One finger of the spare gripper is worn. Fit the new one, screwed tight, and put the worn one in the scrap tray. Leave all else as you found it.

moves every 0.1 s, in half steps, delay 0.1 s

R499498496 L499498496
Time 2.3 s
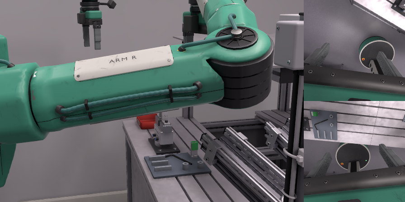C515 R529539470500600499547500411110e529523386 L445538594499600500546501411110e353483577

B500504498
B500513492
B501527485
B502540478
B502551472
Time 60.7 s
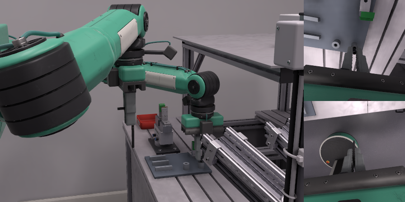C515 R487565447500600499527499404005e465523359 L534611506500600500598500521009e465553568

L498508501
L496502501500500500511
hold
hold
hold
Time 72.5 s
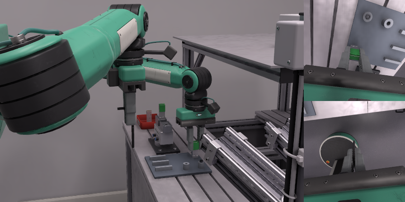C515 R487565447500600499527499404005e465522358 L531610524500600500405500470019e461551585

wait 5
L497498503
hold
hold
hold
L498484501
L496468501e505480496
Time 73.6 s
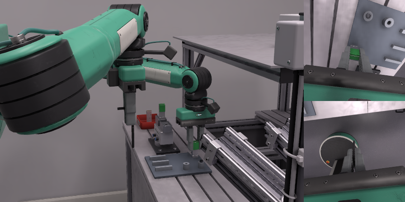C515 R487565447500600499527499404005e465522358 L531610525500600500405500470019e461551585

L497446503500496500500e502468501
L495428505500488500500
L487408512500462500500
L479402522500434500500
L473426530500410500500e487468535
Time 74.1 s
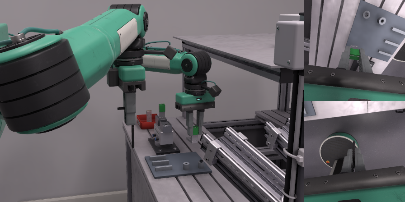C515 R487565447500600499527499404005e465522358 L530593526500600501412500453019e461541589

L470460533498396501500e485482537
L470486533498390501500
L470492533498390501500
L468494534501390502500
L470492533501390502500e480506534
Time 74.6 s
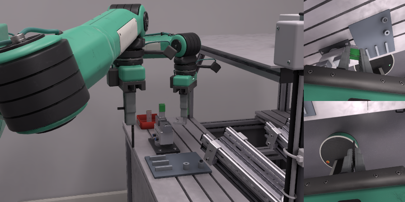C515 R487565447500600499527499404005e465522358 L523585534500600500486500401019e456540599

L470492533500388500500e480504534
L470494535500388500500e477504537
L468494536498390501500e478506535
L470492533498390501500e477504535
L470492533498390501500e478500533
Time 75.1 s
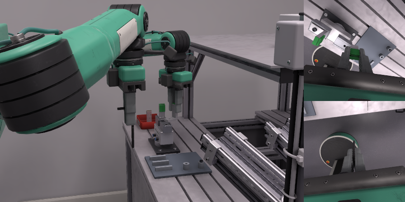C515 R487565447500600499527499404005e465522358 L515584543500600500575500434019e450541609

L470494533501392502500
L473494530501402502500
L476498525500418500500
L484514517500444500500
L490528509500472500500
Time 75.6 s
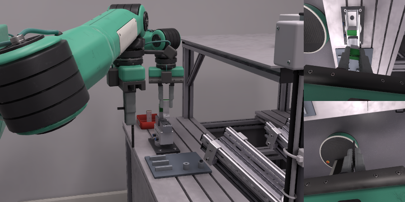C515 R487564447500600499527499404005e465522358 L509583550500600500599500513019e445542616

L495522504500490500500
L498508501
hold
hold
L496502501
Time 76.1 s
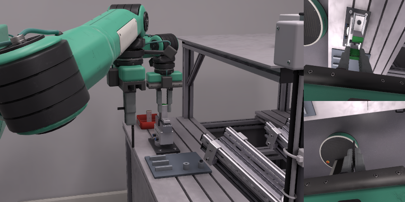C515 R487565447500600499527499404005e465522358 L508587551500600500598500521019e444544616

L497506503
L497506503
L498504501
L500502500
hold
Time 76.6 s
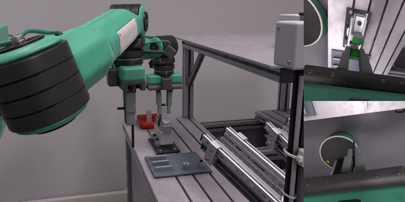C515 R487564447500600499527499404005e465522358 L508588551500600500598500521019e444545616

L501502502
hold
L498500501
L498500499
hold
L497498497
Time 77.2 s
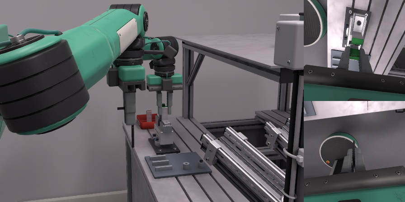C515 R487565447500600499527499404005e465522358 L508589551500600500598500521019e444545616

hold
hold
hold
L498500501500500500515
L498500501500500500510
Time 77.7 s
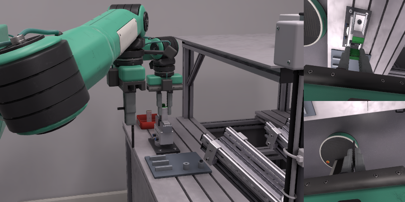C515 R487565447500600499527499404005e465522358 L508589550500600500598500521021e444545616

hold
hold
L498494501
L498474501
L499452498
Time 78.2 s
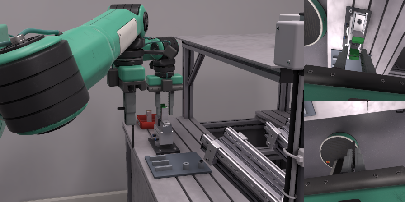C515 R487565447500600499527499404005e465522358 L508589550500600500598501521029e445545616

L509446481e519468478
L521458457
L537494430
L548532410
L555552398
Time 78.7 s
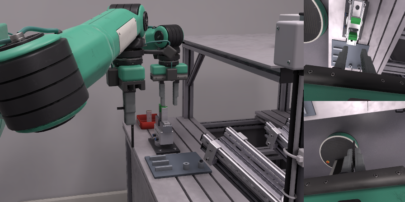C515 R487565447500600499527499404005e465522358 L515581540499600500598501521029e454541603

L554554396e550520395
L554552396e546516388
L553550400e539516386
L545552415
L536552434
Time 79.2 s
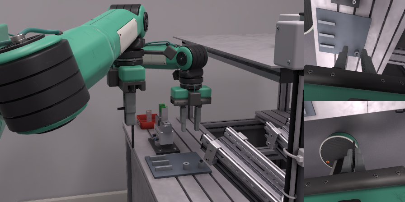C515 R487565447500600499527499404005e465522358 L529595513499600500598501521029e464546576

L519550464
L508542485
L501524498
L498508499
hold
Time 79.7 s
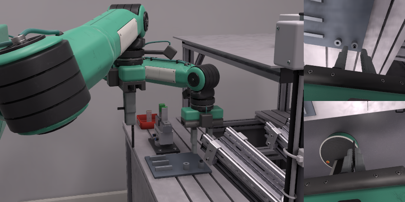C515 R487564448500600499527499404005e465522359 L534605506499600500598501521029e465550569

hold
L499514502499500498488
L501530502
L498536501
L498526499
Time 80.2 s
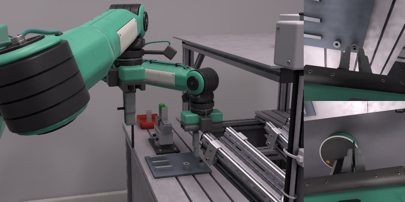C515 R487565447500600499527499404005e465522358 L534610506500600500598500521017e465553569

L496514501
hold
hold
hold
L498498501500500500489
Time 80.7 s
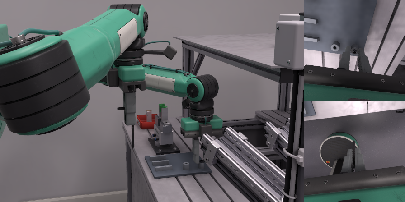C515 R487565447500600499527499404005e465522359 L534612506500600500598500521017e465554569

hold
hold
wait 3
L499480502
L494460508e504476505
L478442533e495472543
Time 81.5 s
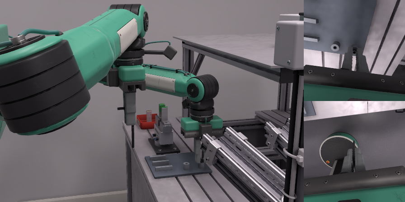C515 R487565447500600499527499404005e465522359 L534610506500600500598500521009e465552569

L459440563e486474578
L444440590e473480607
L437442602e465478613
L434442605
L435444603
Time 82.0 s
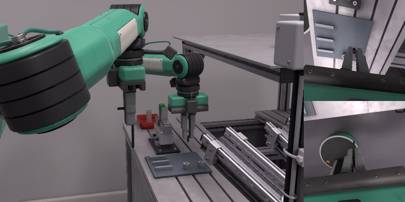C515 R487565448500600499527499404005e465522358 L522596525501600500598499521009e457546596

L441450593
L449460580
L467488553
L483514528
L492520510
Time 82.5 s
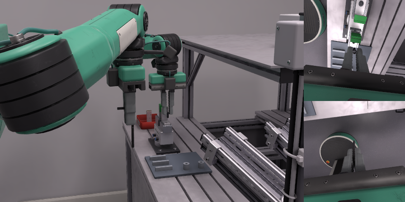C515 R487564448500600499527499404005e465522358 L510587543501600499598499521009e448545612

L495508504501498502500
L496498501
hold
L498498501
L498506501
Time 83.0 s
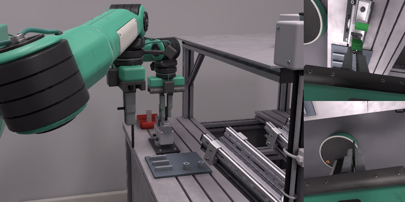C515 R487565447500600499527499404005e465522358 L509589544500600500598500522009e448545612

L498514501
L499518502
L499516502e500502500
hold
hold
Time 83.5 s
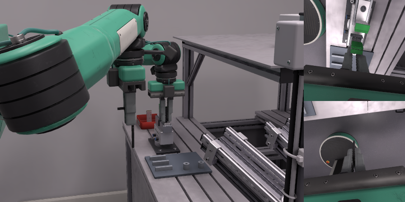C515 R487565447500600499527499404005e465522358 L510593544500600500598500522009e447546612

hold
L498500501500500500510
hold
hold
hold
R497496505 L496496501
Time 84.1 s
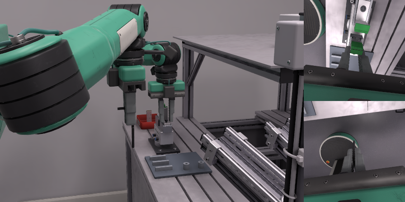C515 R487565447500600499527499404005e465522358 L510593544500600500598501522019e447546612

R504488528500498500500 L496486501
R511480555500494500500 L499474502499500498509
R521488590500488500500 L499452504
R525502613502484499500 L496432507
R529510627502482499500e577482614 L492402515
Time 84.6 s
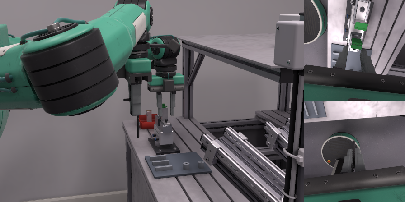C515 R491563464499600499534500406005e477519373 L510584545500600500598500522028e447542612

R529510627502482499500 L487384527e492426510
R527508627501482498500 L476382550e473412530
R527510627501482498500 L468398573e453410546
R529510629501482498500 L459428598e436440561
R529510627502484499500 L453458615e427476568
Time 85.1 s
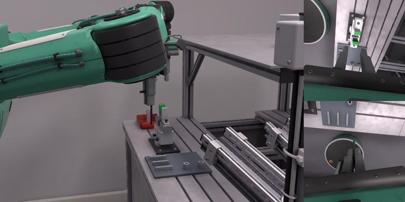C515 R499566497500600499549500413005e492516405 L503559559501600500598499522028e438523622

R531510626502484499500 L450488621e420504572
R530510624501482498500 L450506621
R530510624501482498500 L450516621
R529512621501482498500 L450522621
R527512607501484498500 L450524620
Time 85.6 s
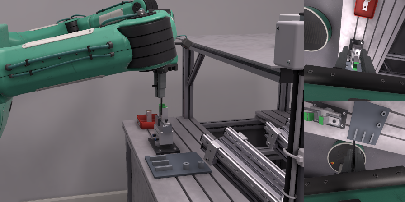C515 R506569530500600500562500422005e496518437 L491560591501600499598500522028e415527640

R522516587501488498500 L451528615e414520542
R514524552 L459540594e428520532
R508530521502498499500 L470552566e451522520
R504522501 L484552533e474518509
L493544512
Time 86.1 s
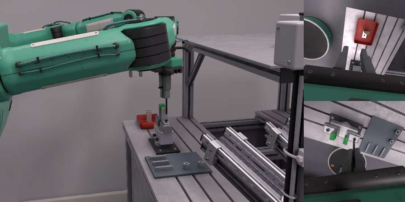C515 R510576543500600500566500425005e495522450 L482572613500600499598500522028e397532648

L499522502
hold
hold
R499498496
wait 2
R498498494 L499498496
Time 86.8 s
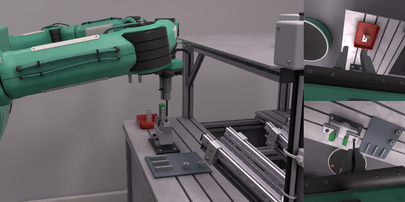C515 R510575543500600500566500425005e495522450 L482575614500600499598500522028e397533648

R500498494 L500498494
R500498494
hold
hold
L497498497
R496500499500504500500
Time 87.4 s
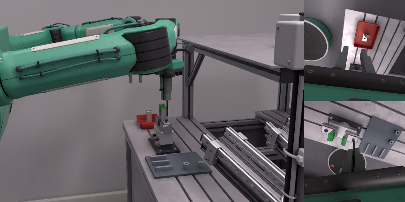C515 R510575542500600500566500425005e495522449 L482575613500600499598500522028e397533648

R493504498500518500500
R491508498500530500500
R496510499500534500500
R498510501500528500500
R500508500
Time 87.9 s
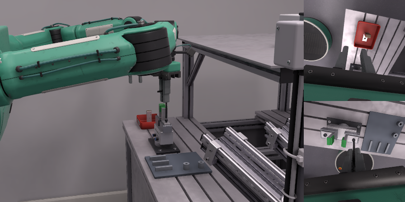C515 R509578542500600500548500412005e495523450 L482575613500600499598500522028e397533648

R500508500
R499506498500504500500
R499504496499510498500
R499500496499518498500
R498500499499540498500
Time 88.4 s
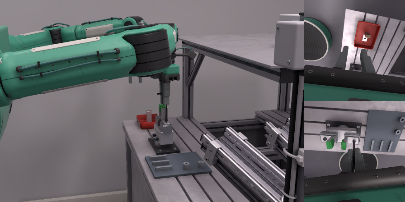C515 R509579543500600500540500409005e495523450 L482575613500600499598500522028e397533648

R498500501500578500500
R499500502500608500500
R499500504499622498500
R501500504499626498500
R503500503499624498500e494484514
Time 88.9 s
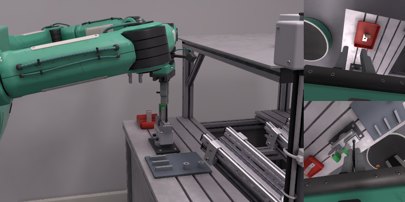C515 R509579544501600498452499412005e494521452 L482575613500600499598500522028e397533648

R502500501499624498500
R504500501499624498500
R504500499499624498500
R506500498499624498500
R505500496499624498500
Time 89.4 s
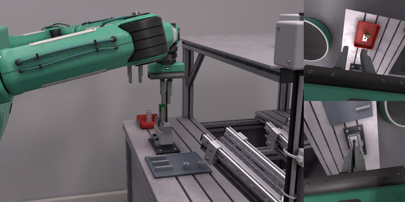C515 R510579545499600498400500504005e493518454 L482575613500600499598500522028e397533648

R505500495499624498500
R503500495499624498500
R502500493499624498500e495482505
R502500493499624498500
R500500492499624498500
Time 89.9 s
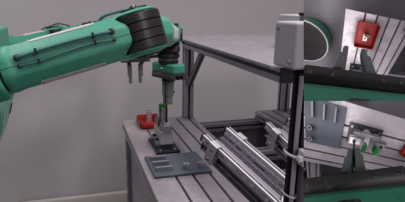C515 R512579544499600499460501591005e492513454 L482575613500600499598500522028e397533648

R500500492498626499500
R498500492498626499500
R496500493499624498500
R496500493499622498500e491474505
R494500493500624500500
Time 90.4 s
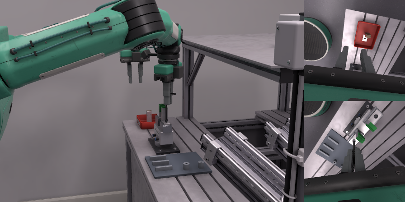C515 R512579542499600500565501576005e491507453 L482575613500600499598500522028e397533648

R492500494500624500500
R493500496500602500500
R495496497498542501500
R498494499498494501500
R499490498
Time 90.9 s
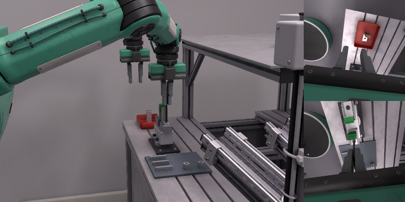C515 R511579542499600499597501525005e489503453 L482575613500600499598500522028e397533648

R499488496502476499500
R501490498502436501500
R502496499501398502500
R503500503500382500500
R503498503502378499500
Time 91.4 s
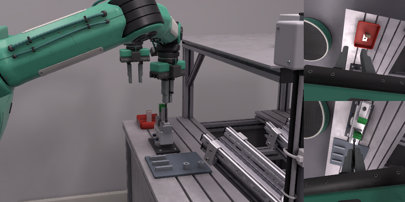C515 R512578543498600499554502584005e490507453 L482575613500600499598500522028e397533648

R501498502502378499500
R501498502500380500500
R499498502500380500500
R497498505500378500500e503518510
R495498504502378499500
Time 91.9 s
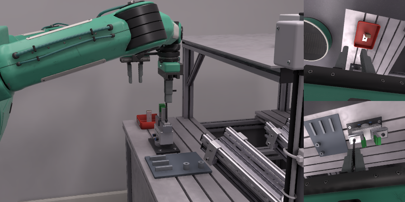C515 R512578544499600498460502592005e492513454 L482575613500600499598500522028e397533648

R494498502502378501500
R494498500501378502500
R494498500500378500500
R494498500500380500500
R493498498501380502500
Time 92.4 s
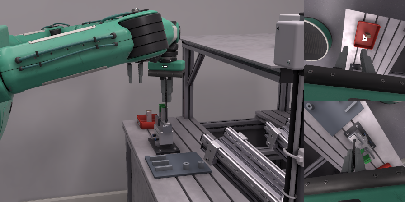C515 R511578545500600498400501507005e493517454 L482575613500600499598500522028e397533648

R493498496501380502500
R492498494502378501500e503510497
R494498493502378499500
R496498493500378500500
R495498491500378500500
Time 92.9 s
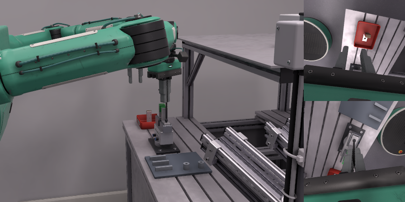C515 R509578544501600499448500415005e494520452 L482575613500600499598500522028e397533648

R495498491501378502500
R499498490500378500500
R500498492500378500500
R500498494500378500500
R500498494500396500500
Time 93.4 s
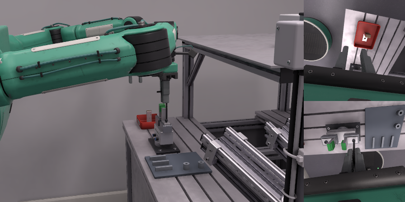C515 R509578542500600500552500414005e495524450 L482575613500600499598500522028e397533648

R501498496500442500500
R499498496
hold
R497498497500500500500
hold
R499500496
R499504498
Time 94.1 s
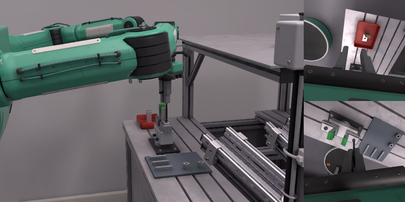C515 R509578542500600500572500431005e495525449 L482575613500600499598500522028e397533648

R499508498500492500500
R499508498
R498506499500510500500
R496506499500540500500
R496506501500578500500e498494507
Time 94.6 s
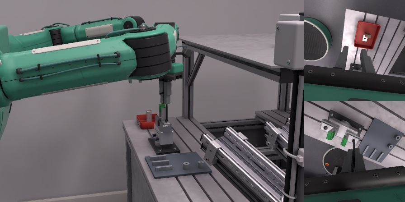C515 R509579542501600500566499424005e495525450 L482575613500600499598500522028e397533648

R497506503500608500500
R497506505500622500500
R497506505502624499500
R499506504501624498500
R501506504501624498500
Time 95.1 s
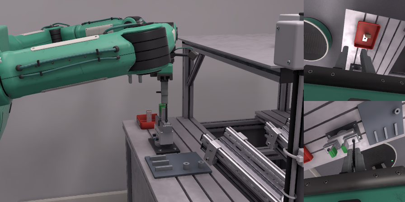C515 R509579543501600499480499402005e495522452 L482575613500600499598500522028e397533648

R503506503499626498500e495492514
R505506503499626498500
R506506500501624498500
R506506500501624498500
R506508498499624498500e495490505
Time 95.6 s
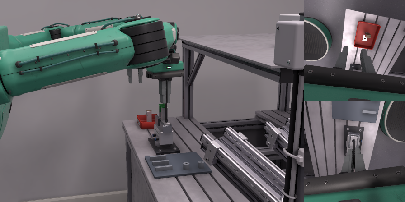C515 R510579545500600498403499474005e494519454 L482575613500600499598500522028e397533648

R503506497499624498500e495484512
R503500495499624498500
R505500495499624498500
R504500493499622498500
R502500493499622498500
